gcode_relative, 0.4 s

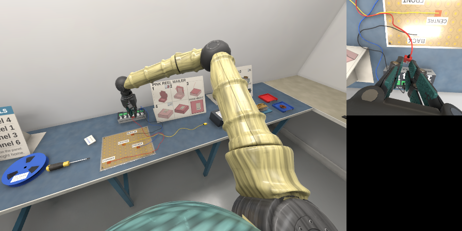R 836 -72 128, 10 -4 -99, 35 94 0, 16. Base. Head -25 41. Camera 126 -37 680, 68 -32 -66, -43 -90 0

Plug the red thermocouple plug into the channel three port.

G91 G1 X49.5 Y26.9 Z-25.5 A1.7 B4.2 C8.7 S13.6
